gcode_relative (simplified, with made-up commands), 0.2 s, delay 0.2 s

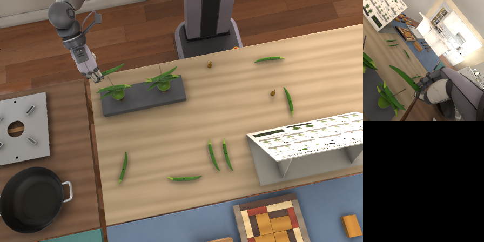R 509 -511 255, 4 8 -100, 99 15 5, 6, tips 12 29 105, 19 49 105, 5 48 106, -9 36 47. Base. Camera 984 -310 1109, -31 3 -95, 19 98 -3

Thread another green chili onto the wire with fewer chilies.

G91 G1 X0.3 Y0.0 Z-5.9 A-0.1 B0.0 C0.5 S0.0
